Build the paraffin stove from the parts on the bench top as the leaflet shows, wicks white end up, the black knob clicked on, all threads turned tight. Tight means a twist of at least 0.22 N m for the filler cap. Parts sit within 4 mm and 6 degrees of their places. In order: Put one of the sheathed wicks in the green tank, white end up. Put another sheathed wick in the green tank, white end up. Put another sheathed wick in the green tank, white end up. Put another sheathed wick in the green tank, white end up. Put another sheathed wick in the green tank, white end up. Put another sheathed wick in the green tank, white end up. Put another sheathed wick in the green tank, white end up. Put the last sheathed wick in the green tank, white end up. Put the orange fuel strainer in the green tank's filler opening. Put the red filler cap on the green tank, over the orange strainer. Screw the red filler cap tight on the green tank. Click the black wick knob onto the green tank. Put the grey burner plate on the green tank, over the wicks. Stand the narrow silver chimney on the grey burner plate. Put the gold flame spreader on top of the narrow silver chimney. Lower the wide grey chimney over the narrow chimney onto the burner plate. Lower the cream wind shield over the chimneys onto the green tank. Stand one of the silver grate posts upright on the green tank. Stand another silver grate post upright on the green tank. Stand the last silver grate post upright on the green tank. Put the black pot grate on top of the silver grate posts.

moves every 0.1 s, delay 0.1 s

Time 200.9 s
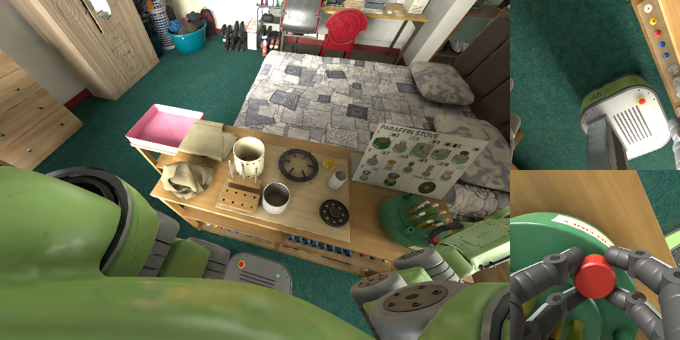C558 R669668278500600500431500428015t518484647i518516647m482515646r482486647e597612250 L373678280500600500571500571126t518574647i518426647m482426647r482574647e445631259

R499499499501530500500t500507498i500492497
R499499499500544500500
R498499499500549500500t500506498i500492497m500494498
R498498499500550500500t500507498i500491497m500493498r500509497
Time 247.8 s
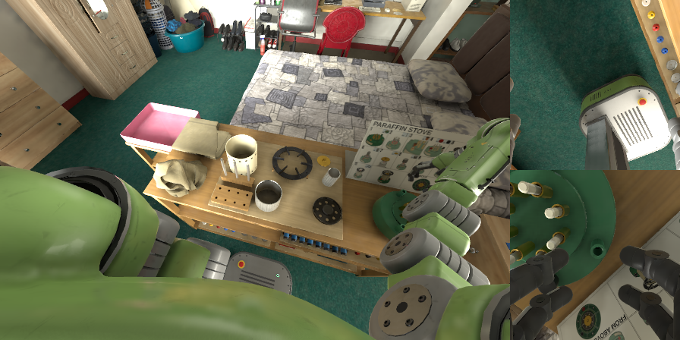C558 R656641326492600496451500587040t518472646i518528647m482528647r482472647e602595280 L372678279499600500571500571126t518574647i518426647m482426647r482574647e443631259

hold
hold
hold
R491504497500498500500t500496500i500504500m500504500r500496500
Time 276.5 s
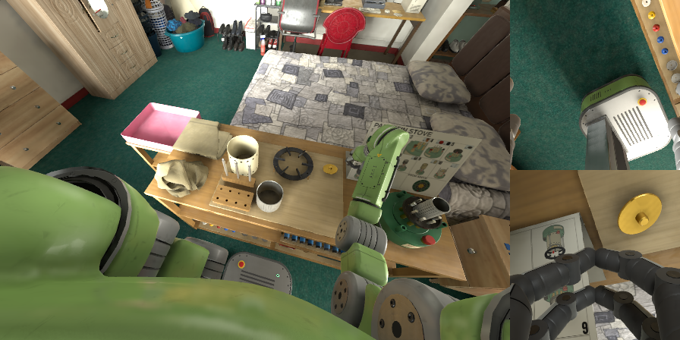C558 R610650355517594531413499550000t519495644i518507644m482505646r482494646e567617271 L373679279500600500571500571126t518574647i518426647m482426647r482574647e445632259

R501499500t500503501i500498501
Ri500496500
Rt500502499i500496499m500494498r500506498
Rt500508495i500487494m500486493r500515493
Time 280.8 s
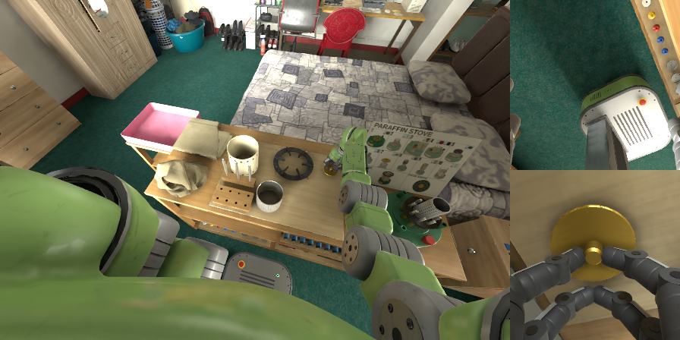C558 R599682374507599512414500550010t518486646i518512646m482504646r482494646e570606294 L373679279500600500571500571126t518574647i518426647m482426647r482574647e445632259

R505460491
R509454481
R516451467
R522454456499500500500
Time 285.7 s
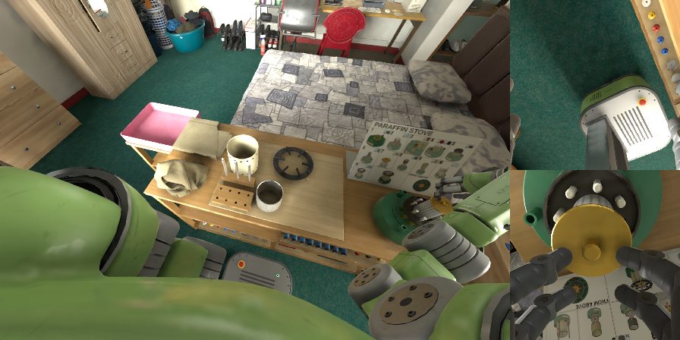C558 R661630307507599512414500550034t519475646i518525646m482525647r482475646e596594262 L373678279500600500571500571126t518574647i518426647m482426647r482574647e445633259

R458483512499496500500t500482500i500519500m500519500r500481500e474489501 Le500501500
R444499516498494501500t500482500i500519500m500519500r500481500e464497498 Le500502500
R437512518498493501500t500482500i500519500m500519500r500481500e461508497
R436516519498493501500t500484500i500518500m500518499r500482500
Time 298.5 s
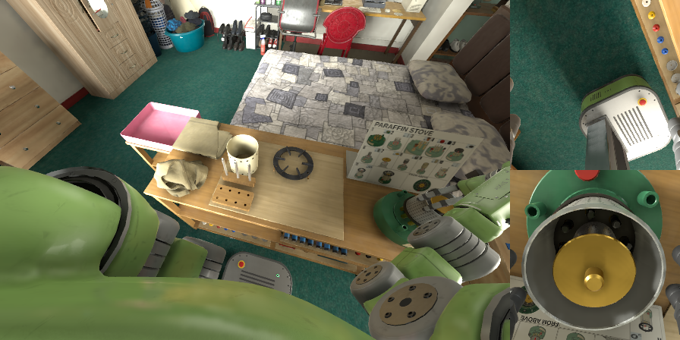C558 R659633303500600500400500500126t519429647i518571647m482571647r482430647e596590263 L373678279500600500571500571126t518574647i518426647m482426647r482574647e444633259

R499487499
hold
hold
hold
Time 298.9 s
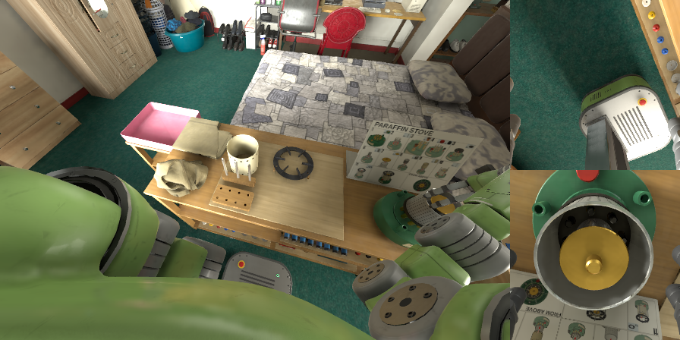C558 R659627303500600500400500500126t519429647i518571647m482571647r482430647e597586263 L373678279500600500571500571126t518574647i518426647m482426647r482574647e445633259

hold
Rt500495497i500505498m500505498r500495498
Rt500485492i500516493m500516493r500484493
Rt500476485i500526486m500526486r500474486
Rt500476483i500526484m500526484r500474484
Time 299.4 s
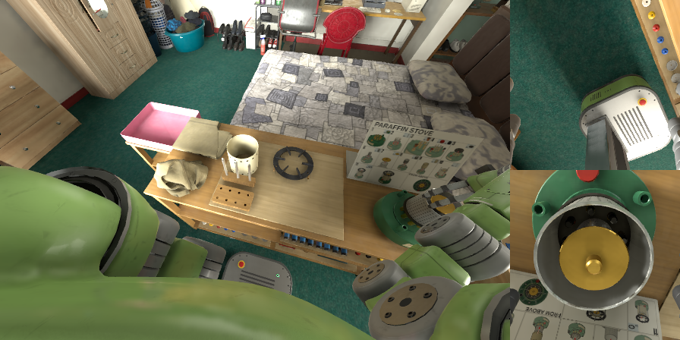C558 R659627303500600500400500500126t519419642i518580643m482580643r482420643e597586263 L373678279500600500571500571126t518574647i518426647m482426647r482574647e445633259

Rm500518488r500482488
Ri500509493
hold
hold
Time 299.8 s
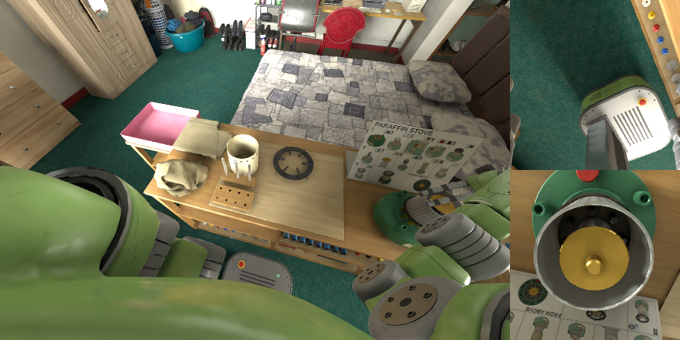C558 R659627303500600500400500500126t519399627i518601629m482602629r482398629e597586263 L373678279500600500571500571126t518574647i518426647m482426647r482574647e445633259

R489500504t500503502i500497502m500496502r500503502
R476501510t500505504i500494504m500494504r500506504e483503500
R461502516501500500500i500495503m500495503r500505503e473504499
R450502520502500500500t500501500i500499500m500500499r500501500e467505498 Le500499500
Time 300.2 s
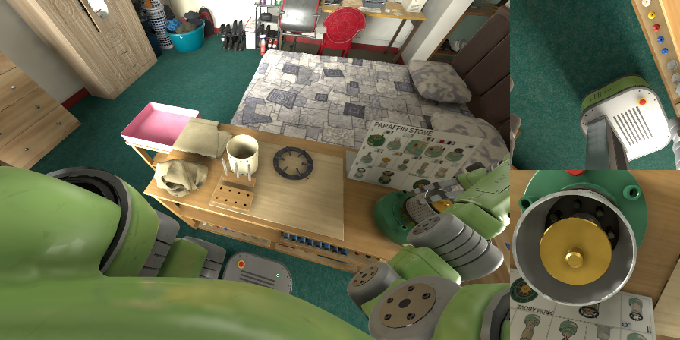C558 R654628305500600500400500500126t519402629i518599631m482599631r482401631e593588263 L373678279500600500571500571126t518574647i518426647m482426647r482574647e444634259

R442503523t500505504i500492505m500492505r500507505e465510498
R438503525501500501500t500501502i500499501m500498501r500502501e465512499
R437504527502500501500t500504503i500493505m500494505r500507505e467511499
R437504527502500501500t500499499i500502498m500502498r500498498
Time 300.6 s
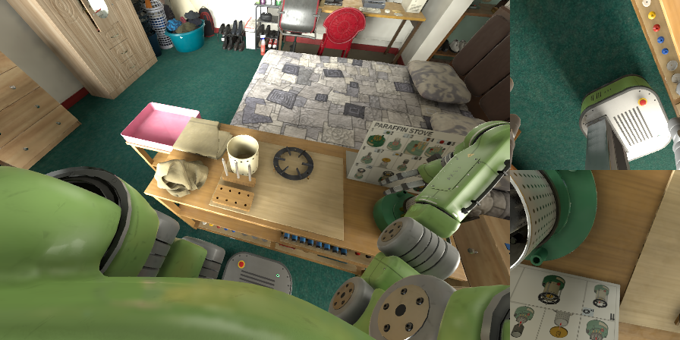C558 R629630316501600503400501500126t519406633i518594634m482594634r482406634e579592262 L373679279500600500571500571126t518574647i518426647m482426647r482574647e445634259

R437504526r500498498
R437504526502500502500
R437504526
R437504526502500501500
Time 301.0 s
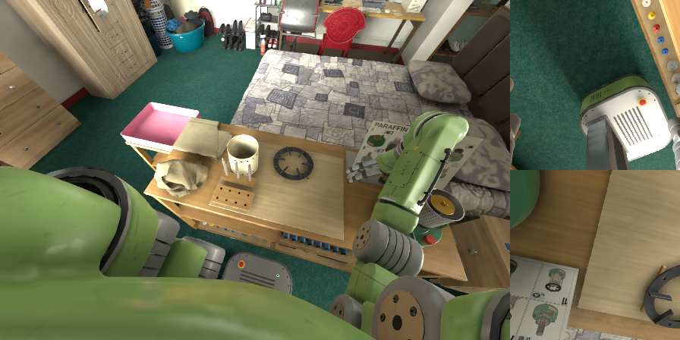C558 R602631328501600506400501500126t519405632i518594633m482594633r482405633e567596262 L373678279500600500571500571126t518574647i518426647m482426647r482574647e445634259

R437504526502500501500
R438504526502500501500e480507508
R438504526502500501500e481504510
R438504526502499501500m500501499e481504512 Le501497500
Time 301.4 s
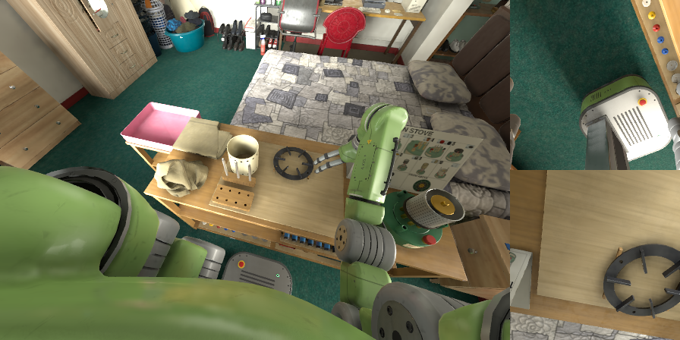C558 R575633340501600508400501501126t519405632i518594633m482594633r482406633e558600265 L373678279500600500571500571126t518574647i518426647m482426647r482574647e445634259

R437503526503499501500e480504515
R437503526503500501500e479503516
R437504526503500501500e478505520 Le499501500
R438503526
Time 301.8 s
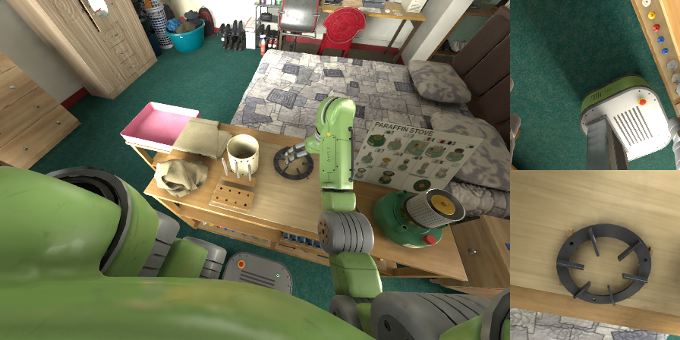C558 R549635351501599510400501500126t519405632i518594633m482594634r482406633e549601272 L373678279500600500571500571126t518574647i518426647m482426647r482574647e445633259

R438503526503500501500m500502499
R438503526
R438503526503500502500
R437503526503499502500
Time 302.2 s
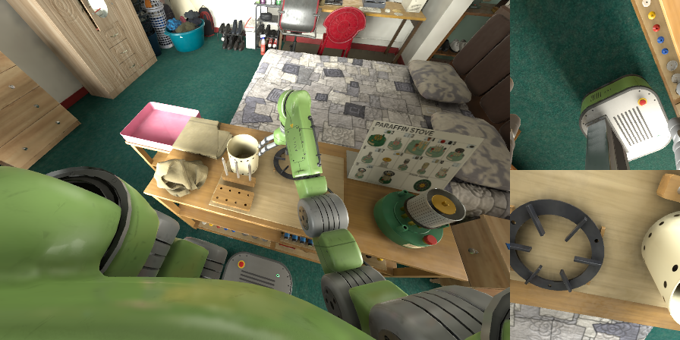C558 R522636362501599512400501501126t519405632i518594633m482595633r482406633e538600282 L373678279500600500571500571126t518574647i518426647m482426647r482574647e445633259

R438503526504499501500
R439502525
R444502523503500501500
R452501520
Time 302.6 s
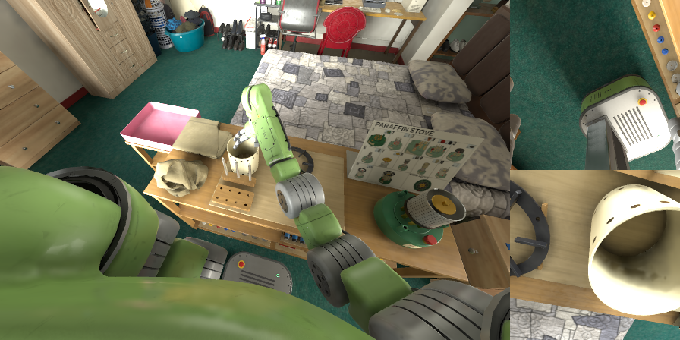C558 R496638374501599514400501500126t519405632i518594633m482595633r482406633e525595293 L373678279500600500571500571126t518574647i518426647m482426647r482574647e446633259

R466501514503500501500
R478499509
R490499504
hold
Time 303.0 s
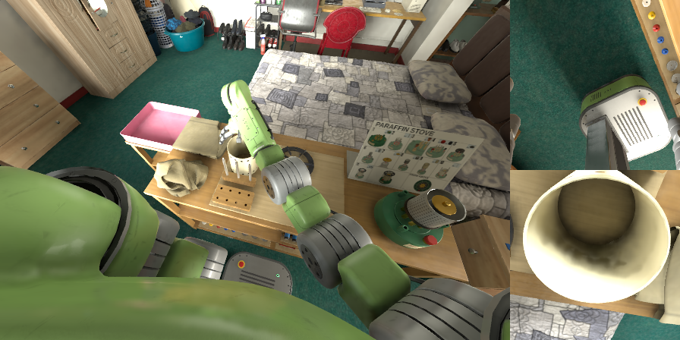C558 R483639379501599516400501500126t519405632i518594633m482595633r482406633e516587299 L373678279500600500571500571126t518574647i518426647m482426647r482574647e446633259

hold
R501499499501500501500
hold
hold
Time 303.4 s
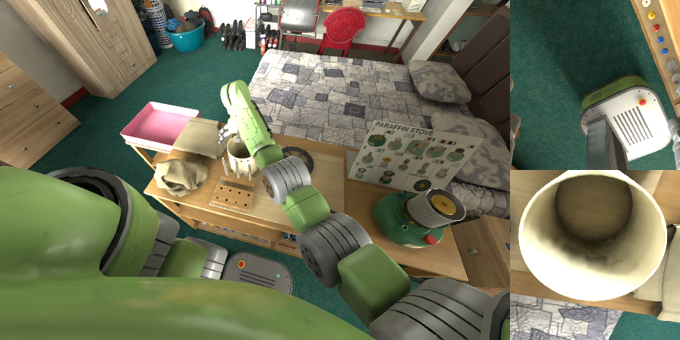C558 R482639380500598517400500500126t519405632i518594633m482595633r482406633e515587300 L373678279500600500571500571126t518574647i518426647m482426647r482574647e446633259

hold
hold
R502499498
R503499498
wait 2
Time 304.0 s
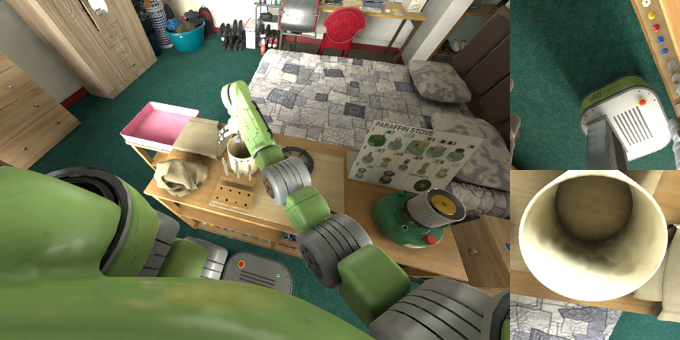C558 R483639380500598517400500500126t519405632i518594633m482595633r482406633e516587299 L373678279500600500571500571126t518574647i518426647m482426647r482574647e446633259

hold
R501508498
R501518497
R501524497
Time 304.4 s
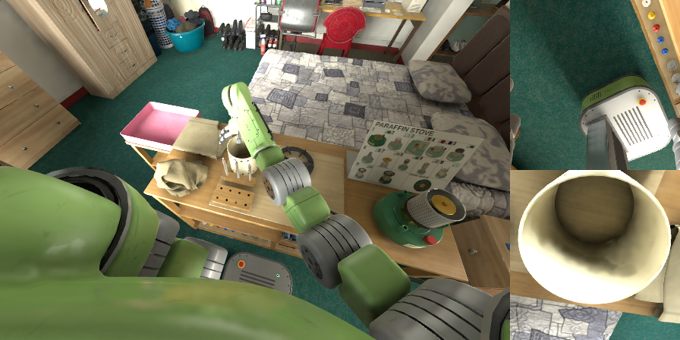C558 R483642379500599517400500500126t519405632i518594633m482595633r482406633e516588299 L373678279500600500571500571126t518574647i518426647m482426647r482574647e446633259

R501522498
R501519498
R500515499
R500508499
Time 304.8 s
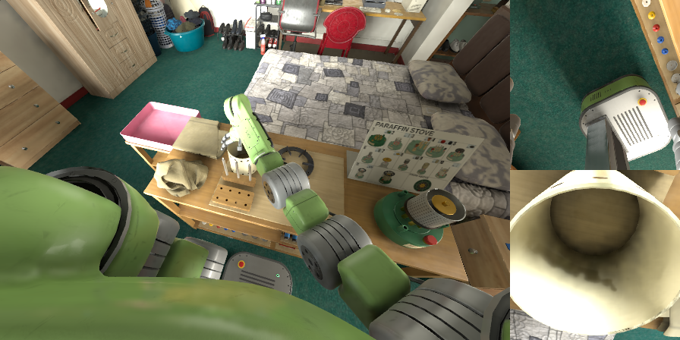C558 R483651379500599517400500500126t519405632i518594633m482595633r482406633e516592298 L373678279500600500571500571126t518574647i518426647m482426647r482574647e446633259

R501502498
hold
hold
Rt500502502i500497502m500497502r500503502
Rt500508506i500491506m500491506r500509506
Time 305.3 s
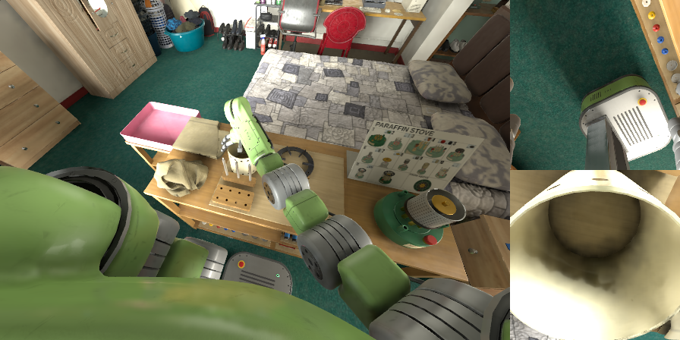C558 R483652379500598517400500500126t519405632i518594633m482595633r482406633e516593298 L373678279500600500571500571126t518574647i518426647m482426647r482574647e446633259

Rt500512509i500488509m500488508r500512509
Rt500511509i500489508m500489508r500511508
Rt500510507i500488508m500489507r500513508
Rt500510506i500493504m500489506r500507504
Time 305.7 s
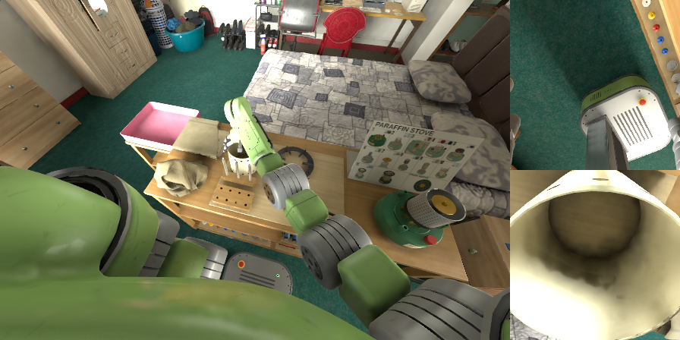C558 R483652379500598517400500500126t519416641i518584641m482585640r482416641e516593298 L373678279500600500571500571126t518574647i518426647m482426647r482574647e446633259

Rt500499499i500498501m500497502r500502501
Rt500510503i500477508m500480507r500522508
Rt500525506i500455509m500458509r500545509
Rt500537507i500438506m500440506r500563506
Rm500442506r500563506
Rt499536507i500443505r500561506
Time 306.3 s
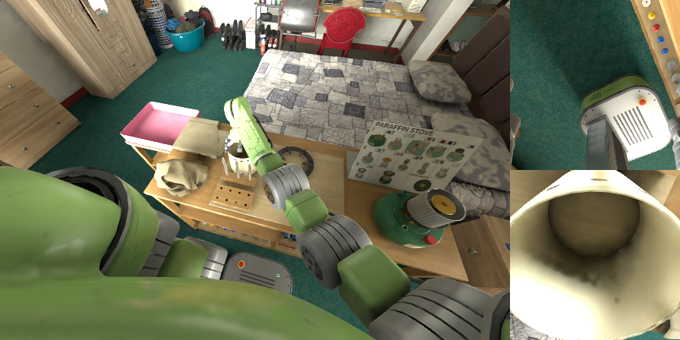C558 R483652379500598518400500500126t519422643i518577644m482579644r482420643e516593298 L373678279500600500571500571126t518574647i518426647m482426647r482574647e446633259

hold
Rt499535507m500444506
Rt499533507i500447506m500447507r500558507
R502498499t499528506i500453507m500454507r500551508
R503489499t498524507i500460508m500460508r500545509
R508477499t498521506i500465508m500465508r500540509
R525471499500502500500t498519506i500468508m500468508r500537509
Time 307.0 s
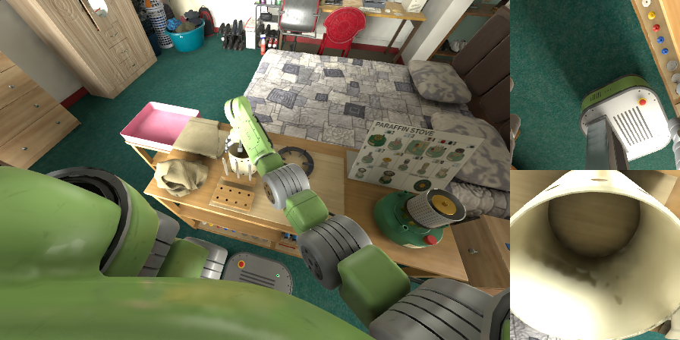C558 R483651379500598517400500500126t520422643i518577644m482578643r482420643e517593298 L373678279500600500571500571126t518574647i518426647m482426647r482574647e446633259

R543471499500503500500t499518506i500470508m500471508r500535509
R557474499500504500500t499522506i501464508m501465508r501542509
R564477499500505500500t499535508i501446507m501447507r501560507
R566479499499505500500t499536507i501444506m501444506r501562506
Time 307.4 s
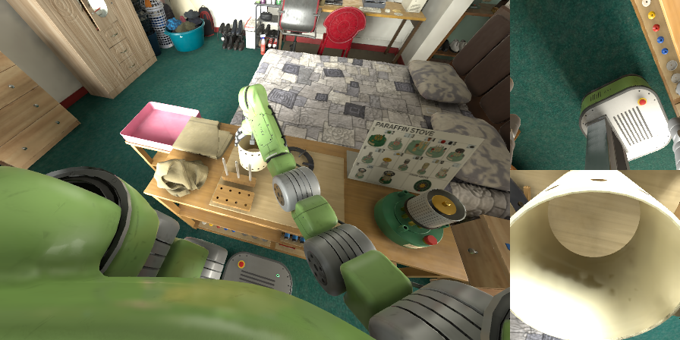C558 R499640379500598518400500504126t519422643i518577644m482578643r482420643e525595297 L373678279500600500571500571126t518574647i518426647m482426647r482574647e446633259

R565478500499505499500i501443506m501444506r501563506
R565478500500506499500t498536507i501443506m501443506r501562506e529491501
R566478499500506499500e530489500 Le500498500
R566478496500505500500e530489500 Le500500500
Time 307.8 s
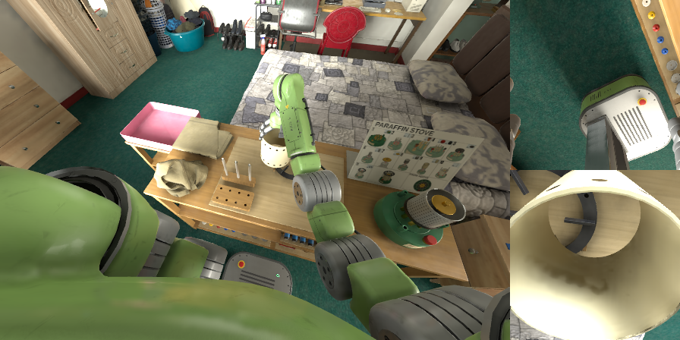C558 R523633379502598517401500511126t520423644i518577644m482578643r482421643e537595296 L373678279500600500571500571126t518574647i518426647m482426647r482574647e445632259

R565478493499505500500t498533507i501448507m501448507r501557507
R565477489500505499500t498528507i501455508m501456508r501550508
R564478486500505499500t498524506i501461508m501461508r501544508
R563478482500506500500t498522506i501465508m501465508r501541509
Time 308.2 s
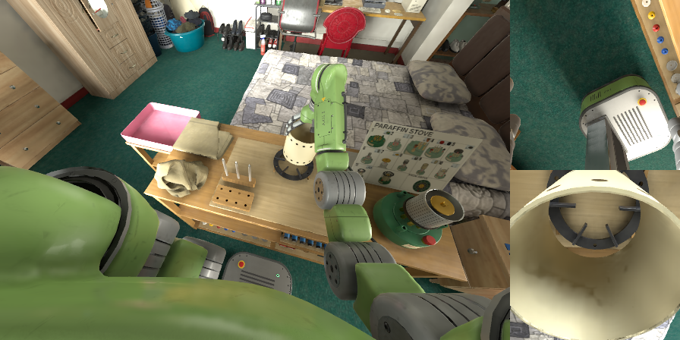C558 R554624377503598518402500519126t520422644i518577644m482578643r482421643e550592295 L373679279500600500570500571126t518574647i518426647m482426647r482574647e445634259

R562478478499506500500t498520506i501467508m501468508r501538509
R561479474499505499500t498519506i501469508m501469508r501536509
R560478471500505499500t498518506i501470508m501470508r501535509
R558479468500505500500t498529507i501454508m501454508r501553508
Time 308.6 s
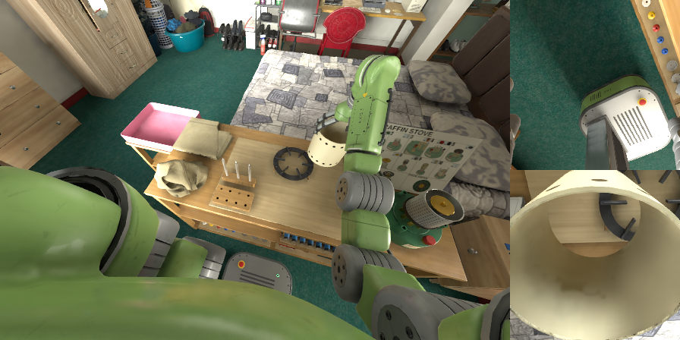C558 R580616369504598517404500527126t519422643i518578644m482579643r482420643e562588290 L373679279500600500571500571126t518574647i518426647m482426647r482574647e445634259

R556479465499505500500t498536507i501445506m501445507r501562506
R554479462499505499500t498536507i501444506m501444507r501563506
R553480459499505499500i501443506m501443506r501562506
R551480457500505500500i501443506m501443507r501562506
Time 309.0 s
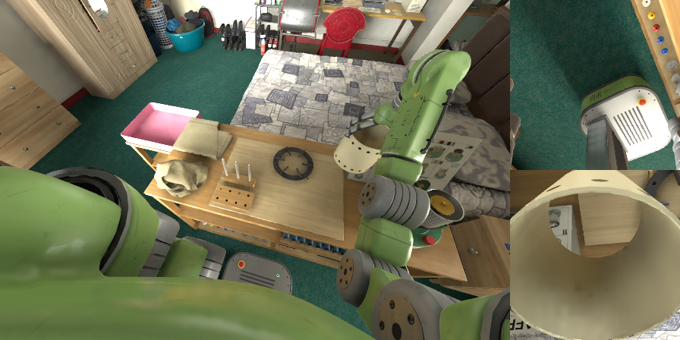C558 R604608355505598517406499533126t519423644i518577644m482579643r482421643e572583283 L373679279500600500571500571126t518574647i518426647m482426647r482574647e445634259

R549480455500505500500i501443506m501443507r501562506
R547481454499504499500i501443506m501443507r501562506
R547481453499504499500t498530506i502451507m502452507r502554507e516477477 Le500501500
R547481453499505500500t498526506i502458508m502458508r502548508
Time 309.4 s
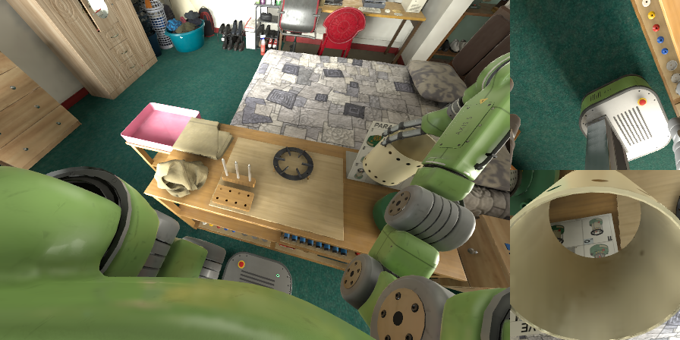C558 R625600336507598517408499540126t519423644i518577644m482579643r482421643e580577273 L373679279500600500571500571126t518574647i518426647m482426647r482574647e445634259

R547481454499505500500t497523506i502462508m502462508r502543508
R547481454500505499500t497521506i502465508m502465508r502540509e524488485
R545483455500504499500t497520506i502467508m502467508r502539509
R540490459500504499500t498519506i502468508m502468508r502537509
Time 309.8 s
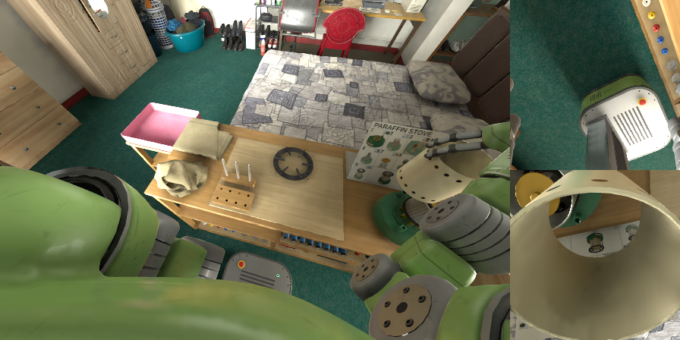C558 R645593317507598516411499546126t519422643i518578644m482579643r482421643e589569265 L373679279500600500571500571126t518574647i518426647m482426647r482574647e445634259

R533497466499504500500i502469508m502469508r502537509
R520507479t498530507i502453508m502453508r502554508
R508512491500501499500t498536507i502445506m502445507r502562506
R500510497t498536507i502444506m502444506r502563505
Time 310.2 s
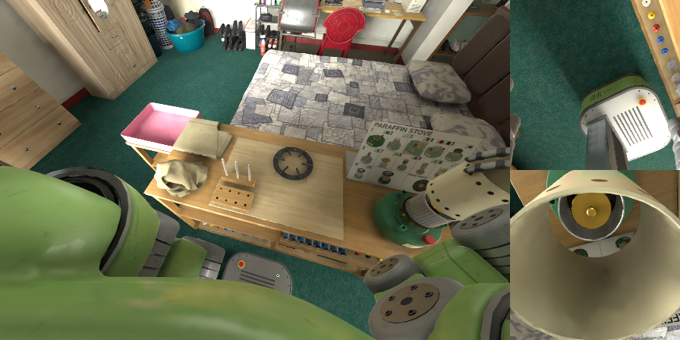C558 R659592303508599515413499550126t519422644i518577644m482579643r482421643e596567260 L373679279500600500571500571126t518574647i518426647m482426647r482574647e444634259

R498502499i502444506m502443507r502562506
Ri502444506m502444507r502562506
Ri502444506m502444507r502562506
Rt498533506i502448506m502447507r502558506
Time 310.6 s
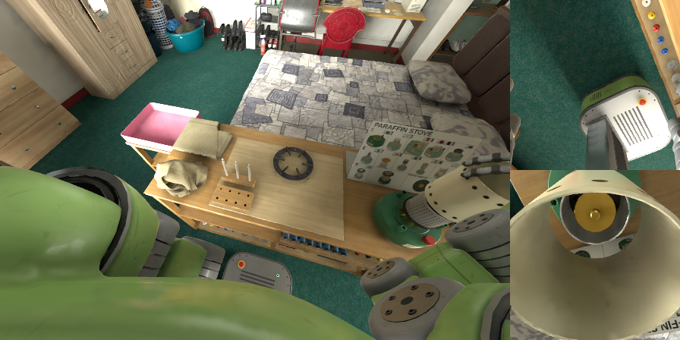C558 R660595303508598515414500550126t519423644i518577644m482579643r482421643e596570259 L373679279500600500571500571126t518574647i518426647m482426647r482574647e445634259

R499499499t498529507i502454508m502454508r502552508
R498502498t497524506i502461508m502461508r502545508
R497508497501500499500t497522506i502464508m502464508r502542508
R496515496501500498500t497521506i502466508m502466509r502540509
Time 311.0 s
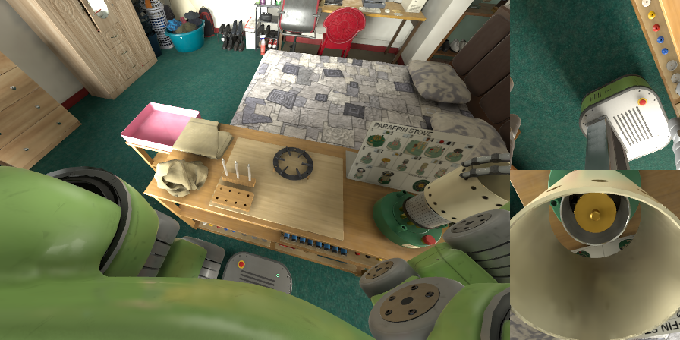C558 R660596302509598515413500550126t519423644i518578644m482579643r482421643e596571259 L373679279500600500571500571126t518574647i518426647m482426647r482574647e444634259

R496520496t497520506i502467509m502467509r502539509e495519496
R498525498i502468509m502467509r502538509e494515497
R499529499t498524506i502461508m502460508r502546508e494516497
R499531499t498534507i502446507m502445507r502560506e496522498 Le501497500
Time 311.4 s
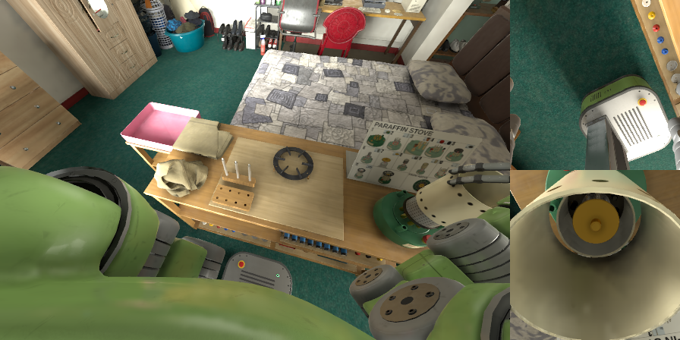C558 R659605302510598516413501550126t519423644i518578644m482580643r482421643e593578258 L373678280500600500571500571126t518574647i518426647m482426647r482574647e445634259

R499532499t498535506i502443506m502443506r502562505e496524498
R499531499t498535507i502444506m502443507r502562506e497524498 Le500498500
R499532499i502444506m502443507r502562506e497524498 Le500499500
R499530499i502444506m502443506r502562505e496522498 Le500497500
